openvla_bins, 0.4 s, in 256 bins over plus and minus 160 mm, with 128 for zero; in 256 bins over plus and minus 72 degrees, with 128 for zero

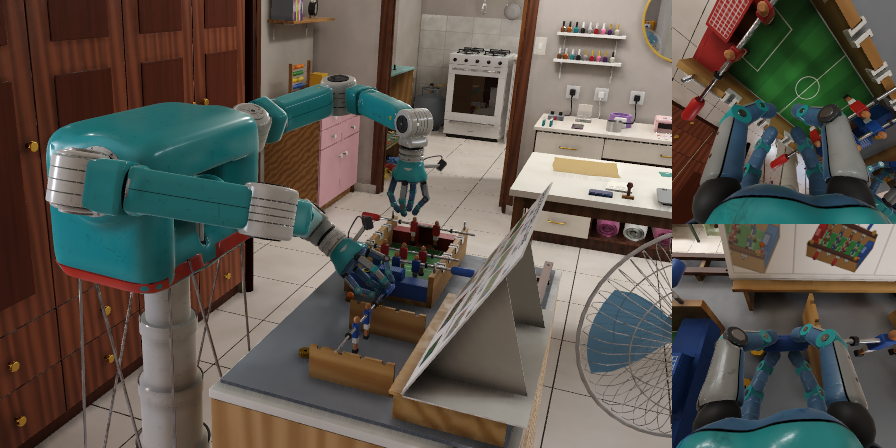R 98 129 1414, 74 64 -19, -67 68 -30, 21, tips 0 -19 121, 20 0 123, 0 16 123, -15 0 122. L 173 -36 1695, -4 94 34, 92 17 -35, 26, tips 0 20 123, 20 0 123, 0 -20 123, -20 0 123. Base. Camera 675, 4 -94 -33

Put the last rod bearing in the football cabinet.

127 139 133 128 128 130 13 128 128 128 128 128 128 128 128 128 128 128 128 128 128 128 128 128 128 54 128 128 128 128 128 128 128 128 128 128 128 128 128 128 128
